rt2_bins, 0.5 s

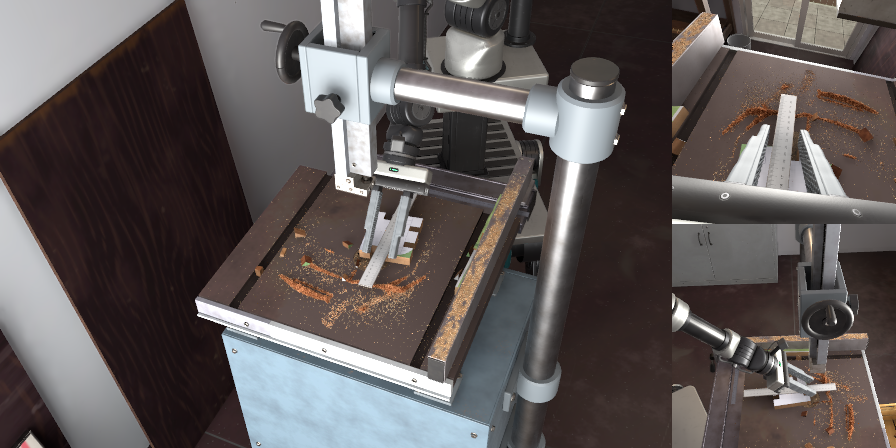R 589 -303 1036, 64 -31 -71, -44 -90 0, 41. Camera 1599 -406 2035, -74 2 -67, 9 99 -7

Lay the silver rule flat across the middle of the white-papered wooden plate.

0 123 131 151 128 128 128 132
